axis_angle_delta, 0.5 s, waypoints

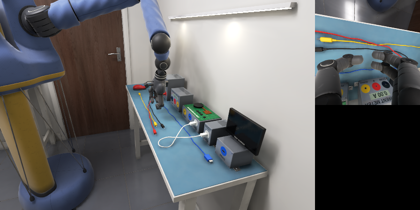R 304 -787 71, 14 24 -96, 60 75 27, 19, tips 0 -22 158, 15 20 160, -15 20 160. Base. Camera -471 -1287 491, 77 48 -42, 53 -85 0

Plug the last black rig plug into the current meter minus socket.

position: -14.1 -7.8 -1.7; rotation: -0.63 0.75 0.21 17.0; gripper: 1.9; thumb: 0.0 0.0 0.0; index: 0.0 0.0 0.0; middle: 0.0 0.0 0.0
base: 0.0 0.0 0.0
